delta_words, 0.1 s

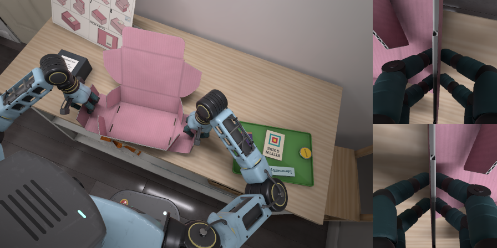R 74 785 297, -13 99 2, -97 -13 21, 0, tips 19 -11 129, 19 2 129, -19 2 129, -19 -11 130. L -313 785 383, 13 99 -4, -97 14 22, 0, tips 18 12 129, 19 -2 130, -19 -2 128, -19 12 130. Base. Camera 862, 5 92 38, 100 -6 0

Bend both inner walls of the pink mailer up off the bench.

R left 26 up 23 away 6 tipnear 2 tipright 9t500510496i500484490m500483489r500519490 L right 26 up 23 near 6 tipaway 2 tipleft 9t500490496i500521486m500513492r500480490 B500500500
